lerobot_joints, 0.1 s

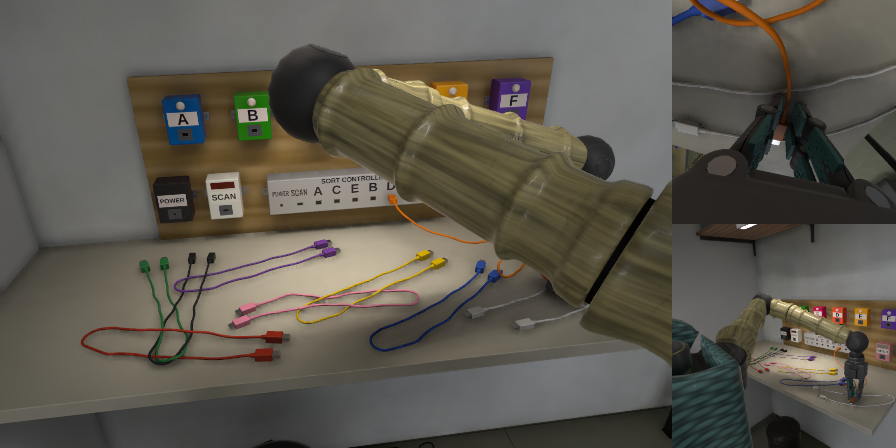R joints 107 37 -87 126 83 -71 91, 23 -728 24, -2 6 -100, -95 -32 0, 16. Torso joints 608. Base. Camera 386 39 527, 6 -89 -44, -100 -6 -3
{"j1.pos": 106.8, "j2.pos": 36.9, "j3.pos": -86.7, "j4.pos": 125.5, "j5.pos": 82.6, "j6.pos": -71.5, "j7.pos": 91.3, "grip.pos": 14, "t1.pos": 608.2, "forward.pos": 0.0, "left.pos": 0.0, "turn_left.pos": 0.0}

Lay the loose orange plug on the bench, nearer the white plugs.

{"j1.pos": 106.8, "j2.pos": 36.9, "j3.pos": -86.7, "j4.pos": 125.5, "j5.pos": 82.7, "j6.pos": -71.5, "j7.pos": 91.3, "grip.pos": 0, "t1.pos": 608.2, "forward.pos": 0.0, "left.pos": 0.0, "turn_left.pos": 0.0}
